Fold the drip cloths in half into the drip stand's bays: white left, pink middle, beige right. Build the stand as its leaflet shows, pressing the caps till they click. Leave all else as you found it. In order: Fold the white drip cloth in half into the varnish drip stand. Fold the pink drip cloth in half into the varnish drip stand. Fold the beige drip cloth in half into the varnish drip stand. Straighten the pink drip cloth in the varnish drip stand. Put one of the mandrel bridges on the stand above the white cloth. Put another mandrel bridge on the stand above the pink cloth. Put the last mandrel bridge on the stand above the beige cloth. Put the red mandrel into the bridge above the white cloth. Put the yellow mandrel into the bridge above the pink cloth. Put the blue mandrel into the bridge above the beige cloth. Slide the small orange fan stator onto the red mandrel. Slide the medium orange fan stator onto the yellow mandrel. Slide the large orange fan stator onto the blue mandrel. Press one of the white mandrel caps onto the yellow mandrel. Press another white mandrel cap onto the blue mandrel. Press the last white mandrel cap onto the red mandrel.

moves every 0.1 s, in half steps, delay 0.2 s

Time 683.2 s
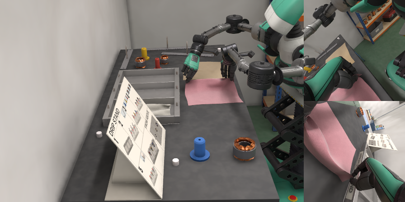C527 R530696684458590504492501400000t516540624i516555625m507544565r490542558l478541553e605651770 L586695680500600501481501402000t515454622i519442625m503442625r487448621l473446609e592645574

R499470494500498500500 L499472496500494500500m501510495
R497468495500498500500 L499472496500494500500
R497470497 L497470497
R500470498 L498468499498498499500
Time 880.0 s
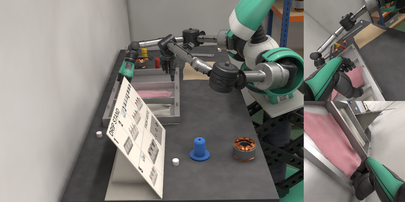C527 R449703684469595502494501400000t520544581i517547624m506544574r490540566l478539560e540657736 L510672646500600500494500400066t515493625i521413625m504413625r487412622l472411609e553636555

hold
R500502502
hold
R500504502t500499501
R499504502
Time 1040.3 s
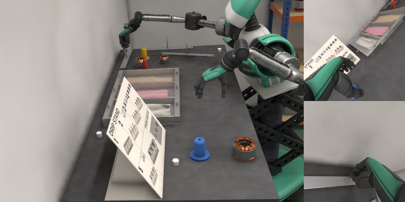C527 R441688805499600500416499554000t516553619i525552624m504550624r487548622l473550609e547647786 L545660568500600500595500469071t515496625i522411626m504410626r487410622l473409608e638654560

R502500500t502498501i499495498m500501500r500504500l499504500
R504500499t500487504i499502500m500507501r500508500l499507500
R503500497t500483505i498504500m500509501r501508500l500507500
Ri499504500m500510502r500508500l500507500
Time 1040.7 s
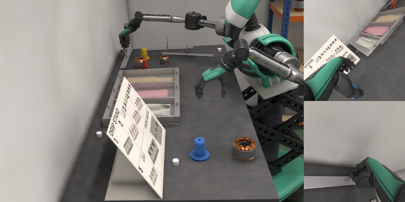C527 R442688805499600500416499554000t515551620i523555625m504550624r487551622l472552609e548647786 L545660568500600500595500469071t515496625i522411626m504410626r487410622l473408608e638654560

R504500499t500488502i499506500m501509501r500506500l500507500
R504500499t500494500i499506500m501508500r500505500l500506500
R504500499t500496500i499506500m501508500r500504500l500505500
Rt500496500i499506500m500507500r500504500l500504500
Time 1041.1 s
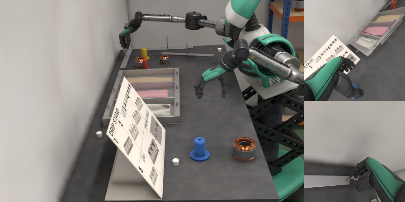C527 R442688805499600500416499554011t515534624i521560625m504561625r487560622l472562609e549647787 L545660568500600500595500469071t515496625i522411626m504410626r487410622l473408608e639654560

R502500501t500496500i499505500m500506501r500503500l500504500
R504500501t500495500i499506500m500507501r500504500l500504500
R504500499
R504500499t500496500i499505499m501506500r500504500l500504500
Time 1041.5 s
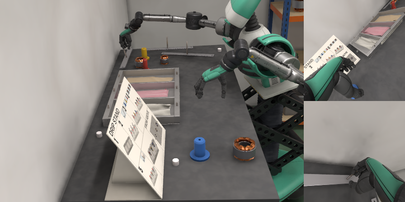C527 R443688804499600500416499554023t515529624i521567625m504567625r487565622l472567609e549647788 L545660568500600500595500469071t515496625i522411626m504410626r487410622l473408608e638654560

Ri499504500
R502500500t500496500i498505500m501506500r500504500l501504500
R504498499
Rm501503500l500502500
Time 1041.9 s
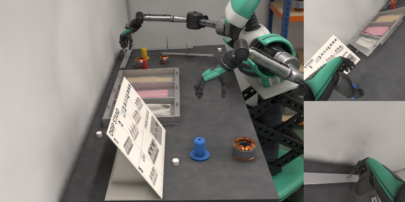C527 R443688804500600500416499554033t514525624i521573625m504573625r487569622l472571609e550647789 L545660568500600500595500469071t515496625i522411626m504410626r487410622l473408608e638654560

Ri499500500
Ri499499500m501499500
R500500500i499498500m501499501
Ri499498500m501498501
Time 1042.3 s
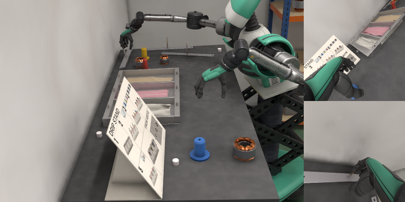C527 R444688804500600500416499554038t514523624i521575625m504575625r487572622l472574609e550647789 L545660568500600500595500469071t515496625i522411626m504410626r487410622l473408608e638654560

Ri499498500
Ri499498500m501498500
Rm501498500
Ri499498500
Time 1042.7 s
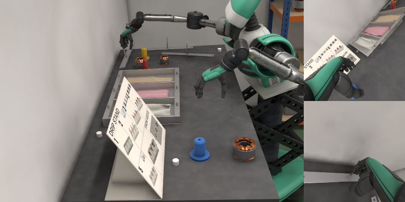C527 R444688804499600500416499554036t514522624i521573625m504574626r487572622l472574609e550647789 L545660568500600500595500469071t515496625i522411626m504410626r487410622l473408608e638654560

Ri500499501
R503500497m502498500
R505500495i500499500
R506498492
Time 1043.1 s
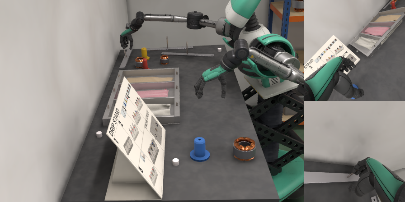C527 R444688804499600500416499554034t514522624i521572626m504572626r487572622l472574609e551647790 L545660568500600500595500469071t515496625i522411626m504410626r487410622l473408608e638654560

R508496492m501499499
R510496491i499500500
R509492494500500498500
R509492496i499501500
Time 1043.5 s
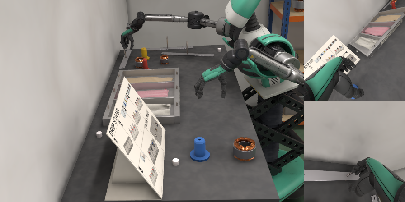C527 R445688803499600500416499554033t514522624i521570625m505571626r487572622l472574609e552647792 L545660568500600500595500469071t515496625i522411626m504410626r487410622l473408608e638654560

R507492494
R507492494i500501500
R505490497i501501500
R504488499m499500500
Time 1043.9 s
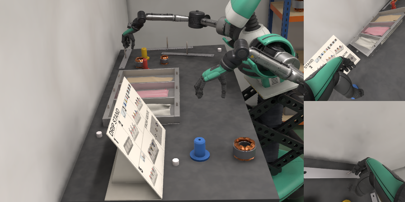C527 R447686802500600500416500554033t514522624i520571626m505571625r487572622l472574609e553647792 L545660568500600500595500469071t515496625i522411626m504410626r487410622l473408608e638654560

R502486500
R502488500
R502488500
R502488500
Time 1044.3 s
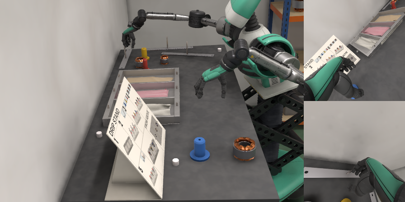C527 R448684801500600500416500554034t514522624i521572626m504571625r487572622l472574609e554646793 L545660568500600500595500469071t515496625i522411626m504410626r487410622l473408608e638654560

R502488500
R502488500
R502488500
R500488500
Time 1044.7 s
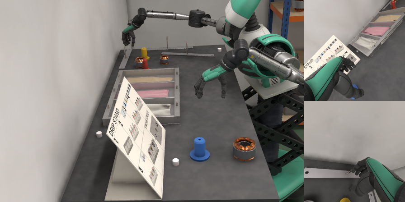C527 R448681801500600500416500554034t514522624i521572626m504571625r487572622l472574609e554646793 L545660568500600500595500469071t515496625i522411626m504410626r487410622l473408608e638654560

R500488500
R502488500
R502488500
R500490500
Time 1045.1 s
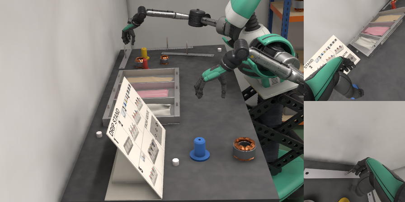C527 R448679801500600500416500554034t514522624i521572626m504571625r487572622l472574609e554645792 L545660568500600500595500469071t515496625i522411626m504410626r487410622l473408608e638654560

hold
hold
hold
hold
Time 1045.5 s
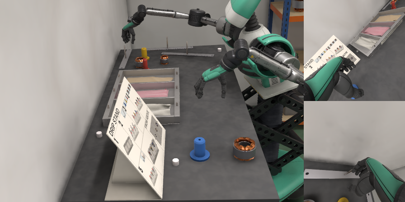C527 R448677801500600500416500554034t514522624i521572626m504571625r487572622l472574609e553644792 L545660568500600500595500469071t515496625i522411626m504410626r487410622l473408608e638654560

Rt501499500i500501500
Rt501492502i499510502m500492496r500495497l501499500
Rt500480502i496522502m501476477r501478485l503485496
Rt500471499i495528498m502476462r502468463l507468479
Rt500475497i495522496m502486462r502477455l506468462
Rm501496477r501492464l504484461
Rm500498490r501500485l501498476
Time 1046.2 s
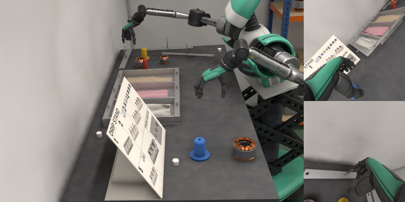C527 R448677801500600500416500554058t515498625i517598626m506546593r489542594l477547595e553644792 L545660568500600500595500469071t515496625i522411626m504410626r487410622l473408608e638654560

Rm500499494l500500491
Rr500500498
Rl500500498
Rl500500498
